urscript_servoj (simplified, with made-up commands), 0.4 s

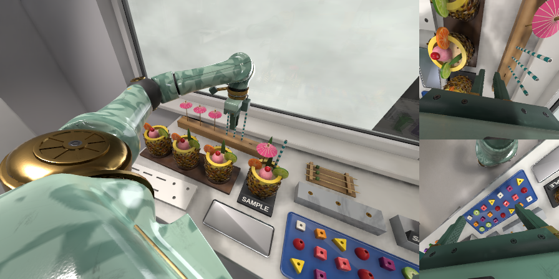R joints 108 45 -94 124 -114 108 -136, 375 -165 251, 0 1 -100, 0 100 1, 110. L joints 75 61 -63 91 123 -122 2, 493 399 190, 1 -1 -100, 92 40 0, 20. Torso joints 366. Base. Head 52 42. Camera 109 66 569, 46 58 -68, 78 -62 0
right: servoj([1.8921, 0.7917, -1.6341, 2.1718, -1.9928, 1.8878, -2.3718])
right: rq_move(0)
left: servoj([1.3162, 1.0675, -1.1011, 1.5854, 2.1393, -2.1304, 0.0354])
left: rq_move(208)
set_torso([0.366])
set_base([0.000, 0.000, 0.0000])
set_head([0.9013, 0.7408])

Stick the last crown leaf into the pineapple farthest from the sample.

right: servoj([1.8915, 0.7931, -1.6338, 2.1718, -1.9919, 1.8871, -2.3728])
left: servoj([1.3579, 0.7258, -1.1118, 1.2145, 1.9778, -2.0971, -0.0595])
set_base([0.000, 0.000, -0.0005])
set_head([0.8988, 0.7415])
